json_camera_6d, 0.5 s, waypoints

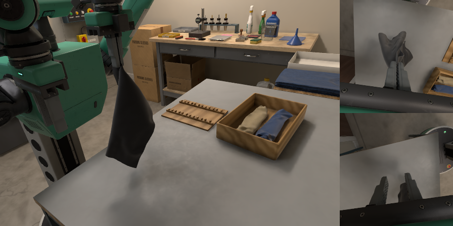R -227 18 434, 7 88 48, -79 -25 57, 34. L -136 -133 572, 6 88 46, 58 -41 71, 2. Base. Camera 514, -6 -88 -48
{"right": {"position": [-0.227, 0.018, 0.434], "rotation": [-0.615, 0.411, -0.673, -0.786, -0.248, 0.567], "gripper": 0.034}, "left": {"position": [-0.136, -0.133, 0.572], "rotation": [-0.814, -0.227, 0.534, 0.578, -0.408, 0.707], "gripper": 0.002}, "base": [0.000, 0.000, 0.000]}

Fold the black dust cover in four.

{"right": {"position": [-0.227, 0.018, 0.434], "rotation": [-0.626, 0.403, -0.668, -0.778, -0.254, 0.575], "gripper": 0.034}, "left": {"position": [-0.120, -0.083, 0.589], "rotation": [-0.812, -0.229, 0.537, 0.581, -0.407, 0.705], "gripper": 0.000}, "base": [0.000, 0.000, 0.000]}
